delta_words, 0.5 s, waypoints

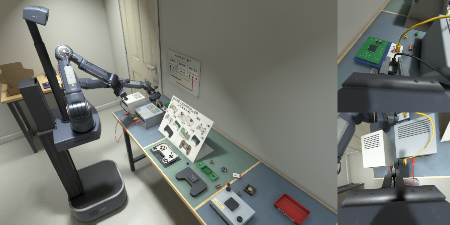R -346 736 1308, 19 88 43, 55 27 -79, 11. L -88 929 1514, 59 62 -52, -66 0 -75, 23. Base. Camera 980, -1 56 83, 100 2 0

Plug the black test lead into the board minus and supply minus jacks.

R left 10 down 7 away 9 close 11 L left 46 up 81 away 40 cw 2 tipleft 2 B500500500
